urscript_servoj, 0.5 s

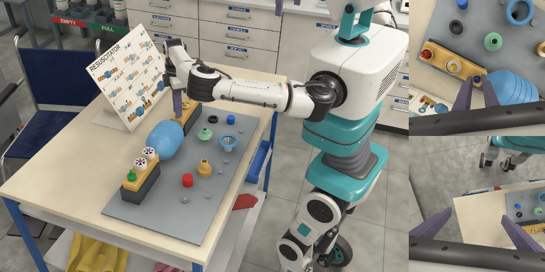R joints 145 37 -112 89 -48 105 -132, 406 -211 403, 0 0 -100, 0 100 0, 128. L joints 102 40 -108 77 -79 83 -91, 553 272 118, 0 0 -100, -82 58 0, 23. Torso joints 400. Base. Camera -293 1119 984, 50 -59 -64, -77 -64 -1
servoj([2.5318, 0.6537, -1.9601, 1.5480, -0.8398, 1.8304, -2.2988]) # right
rq_move(0) # right
servoj([1.7824, 0.6950, -1.8810, 1.3371, -1.3735, 1.4419, -1.5826]) # left
rq_move(210) # left
set_torso([0.400])
set_base([0.000, 0.000, 0.0000])

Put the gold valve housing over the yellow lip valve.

servoj([2.5326, 0.6526, -1.9596, 1.5485, -0.8390, 1.8305, -2.2972]) # right
servoj([1.8862, 0.8019, -1.8662, 1.4823, -1.3507, 1.5251, -1.3049]) # left
rq_move(130) # left
set_base([0.000, 0.000, -0.0001])
